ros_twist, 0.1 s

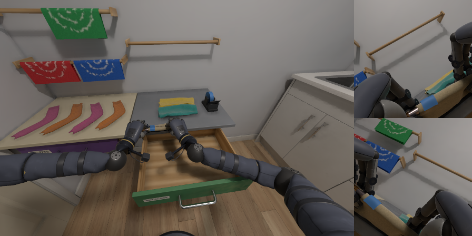R 590 48 831, 67 44 -59, 55 23 80, 6, tips 15 30 126, 21 51 126, 4 51 124, -13 47 121, -27 49 109. L 576 154 835, 75 -20 -63, -62 10 -77, 0, tips 16 -34 126, 22 -51 126, 4 -47 125, -12 -48 121, -27 -49 109. Base. Head 0 39. Camera 135 0 1257, 78 0 -63, 0 -100 0

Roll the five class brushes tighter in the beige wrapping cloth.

right_twist: {linear: {x: 0.035, y: 0.004, z: 0.000}, angular: {x: 0.00, y: 0.00, z: 0.00}}
right_gripper: {position: 0.000}
right_thumb: {thumb_x: 0.000, thumb_y: 0.000, thumb_z: 0.000}
right_index: {index_x: 0.000, index_y: 0.000, index_z: 0.000}
right_middle: {middle_x: 0.000, middle_y: 0.000, middle_z: 0.000}
right_ring: {ring_x: 0.000, ring_y: 0.000, ring_z: 0.000}
right_little: {little_x: 0.000, little_y: 0.000, little_z: 0.000}
left_twist: {linear: {x: 0.040, y: 0.004, z: -0.005}, angular: {x: -0.01, y: -0.07, z: 0.00}}
left_gripper: {position: 0.000}
left_thumb: {thumb_x: 0.000, thumb_y: 0.000, thumb_z: 0.000}
left_index: {index_x: 0.000, index_y: 0.000, index_z: 0.000}
left_middle: {middle_x: 0.000, middle_y: 0.000, middle_z: 0.000}
left_ring: {ring_x: 0.000, ring_y: 0.000, ring_z: 0.000}
left_little: {little_x: 0.000, little_y: 0.000, little_z: 0.000}
cmd_vel: {linear: {x: 0.000, y: 0.000}, angular: {z: 0.00}}
head: {pan: 0.00, tilt: 0.00}
